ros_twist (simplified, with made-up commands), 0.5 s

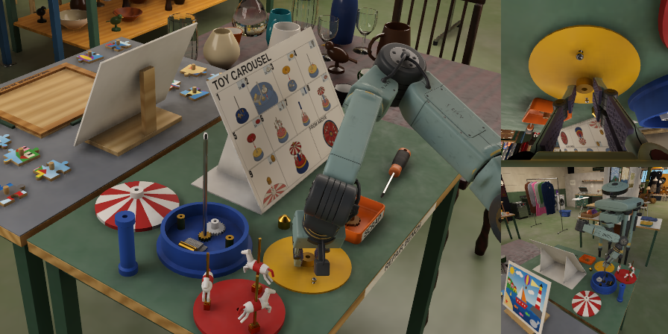R 545 189 31, 37 -37 -85, 71 70 0, 27. Base. Camera -20 1034 835, 55 -65 -52, -74 -67 4

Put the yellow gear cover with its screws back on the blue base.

twist: {linear: {x: 0.002, y: -0.001, z: 0.077}, angular: {x: -0.02, y: 0.01, z: 0.02}}
gripper: {position: 0.018}
cmd_vel: {linear: {x: 0.000, y: 0.000}, angular: {z: 0.000}}
